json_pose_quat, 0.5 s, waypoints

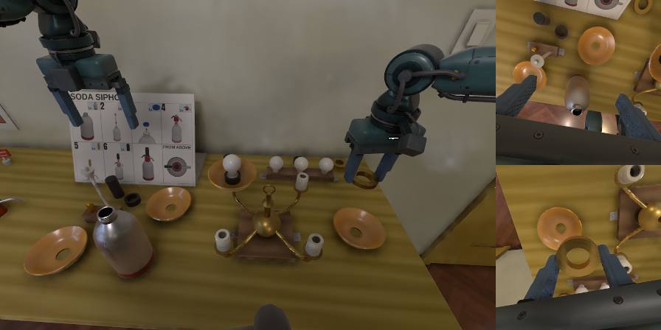R 474 -202 224, 1 1 -100, -16 99 1, 54. L 491 332 315, 0 0 -100, 0 -100 0, 110. Base. Camera 115 7 529, 77 7 -63, 9 -100 0
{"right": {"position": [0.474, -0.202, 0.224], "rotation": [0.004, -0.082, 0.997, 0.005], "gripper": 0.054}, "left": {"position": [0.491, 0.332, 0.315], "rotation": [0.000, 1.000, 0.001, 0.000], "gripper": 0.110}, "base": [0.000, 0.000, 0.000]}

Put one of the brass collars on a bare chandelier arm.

{"right": {"position": [0.474, -0.202, 0.225], "gripper": 0.049}, "left": {"position": [0.491, 0.333, 0.315]}, "base": [0.049, -0.043, 0.035]}
